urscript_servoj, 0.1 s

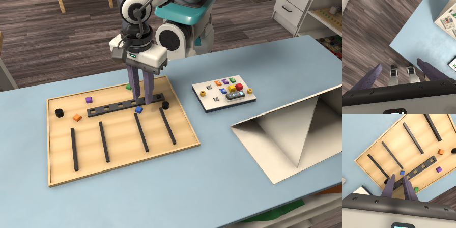R joints 107 39 107 105 83 60 -47, 86 -629 68, 0 1 -100, -100 5 0, 28. L joints 99 12 -87 88 98 -95 77, 441 0 234, 0 0 -100, 0 -100 0, 128. Torso joints 390. Base. Camera 342 -1037 552, -25 60 -76, 91 41 3
servoj([1.8656, 0.6723, 1.8739, 1.8411, 1.4548, 1.0531, -0.8268]) # right
rq_move(199) # right
servoj([1.7242, 0.2102, -1.5169, 1.5404, 1.7191, -1.6591, 1.3421]) # left
rq_move(0) # left
set_torso([0.390])
set_base([0.000, 0.000, 0.0000])

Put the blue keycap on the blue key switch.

servoj([1.8501, 0.7237, 1.8958, 1.8033, 1.4679, 1.0309, -0.8870]) # right
servoj([1.7243, 0.2096, -1.5173, 1.5395, 1.7191, -1.6598, 1.3417]) # left
